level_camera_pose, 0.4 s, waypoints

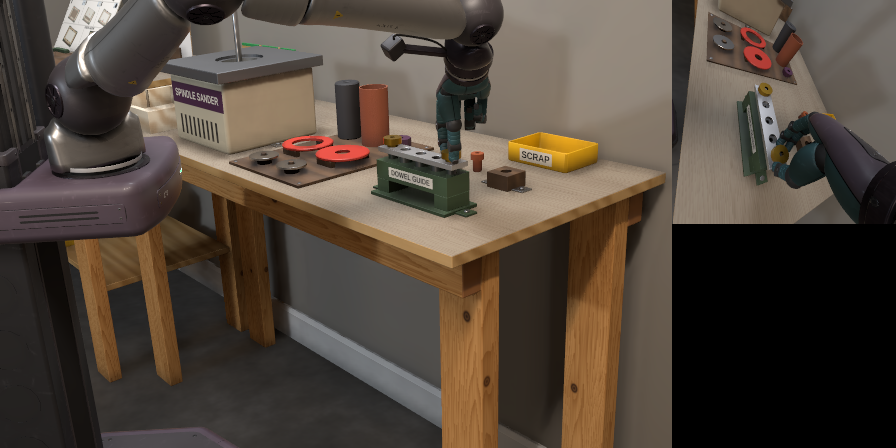R 152 328 1178, 0 100 0, 1 0 100, 22, tips 15 28 124, 24 66 125, 6 65 125, -10 40 58, -21 40 53. Base. Camera 421, -2 34 94, 100 6 0
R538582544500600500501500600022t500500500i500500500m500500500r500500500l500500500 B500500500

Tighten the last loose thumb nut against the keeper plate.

R538582545500600500574500567006t503523492i498487496m499490496r500501499l500501498
